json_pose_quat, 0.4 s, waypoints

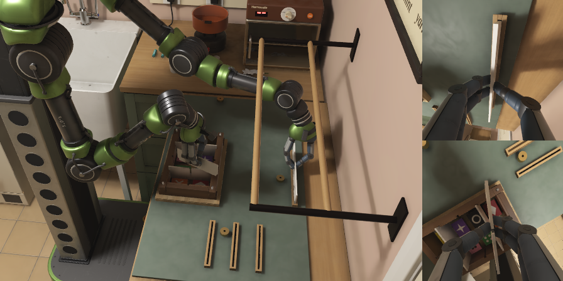R 440 -168 135, 11 -13 -99, -42 -90 7, 0, tips 0 -9 144, 12 5 146, -12 6 146. L 748 -71 53, -11 -34 -93, 99 -3 -10, 0, tips 0 7 145, 12 -7 147, -12 -7 146. Base. Camera 575 -1070 1091, -7 72 -69, 99 11 1
{"right": {"position": [0.440, -0.168, 0.135], "rotation": [0.053, 0.974, -0.212, 0.067], "gripper": 0.000, "thumb": [0.000, -0.009, 0.144], "index": [0.012, 0.005, 0.146], "middle": [-0.012, 0.006, 0.146]}, "left": {"position": [0.748, -0.071, 0.053], "rotation": [0.086, 0.700, 0.691, -0.161], "gripper": 0.000, "thumb": [0.000, 0.007, 0.145], "index": [0.012, -0.007, 0.147], "middle": [-0.012, -0.007, 0.146]}, "base": [0.000, 0.000, 0.000]}

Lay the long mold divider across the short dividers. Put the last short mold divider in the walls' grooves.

{"right": {"position": [0.418, -0.098, 0.122], "rotation": [0.053, 0.995, -0.021, 0.086], "thumb": [0.000, 0.014, 0.131], "index": [0.012, -0.014, 0.136], "middle": [-0.012, -0.014, 0.136]}, "left": {"position": [0.749, -0.070, 0.053], "thumb": [0.000, -0.018, 0.129], "index": [0.012, 0.016, 0.135], "middle": [-0.012, 0.013, 0.136]}, "base": [0.000, 0.000, -0.001]}
